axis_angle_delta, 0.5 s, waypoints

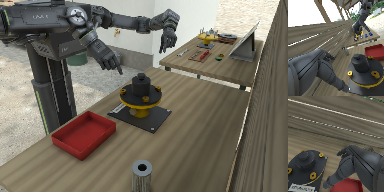R 461 -130 276, 0 44 -90, 96 -24 -12, 57, tips 13 -8 104, 13 86 105, 5 37 63, -9 34 56, -18 33 50. L 530 154 276, 0 -44 -90, -56 75 -37, 57, tips 13 8 104, 13 -86 105, 5 -37 63, -9 -33 56, -18 -32 50. Base. Camera 906 -682 572, -42 75 -51, 86 51 4

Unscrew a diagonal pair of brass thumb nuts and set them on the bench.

right position: -0.5 1.6 -5.7; rotation: -0.58 0.18 -0.79 25.9; gripper: 2.5; thumb: 0.0 2.0 0.1; index: 0.0 -2.1 0.1; middle: 0.0 0.0 0.0; ring: 0.0 0.1 0.1; little: 0.1 0.0 0.1
left position: 1.3 -2.0 -5.8; rotation: 0.54 -0.20 -0.82 28.8; gripper: 2.5; thumb: 0.0 -2.0 0.1; index: 0.0 2.1 0.1; middle: 0.0 0.0 0.0; ring: 0.0 0.0 0.0; little: 0.0 -0.1 0.0
base: 0.0 0.0 0.0
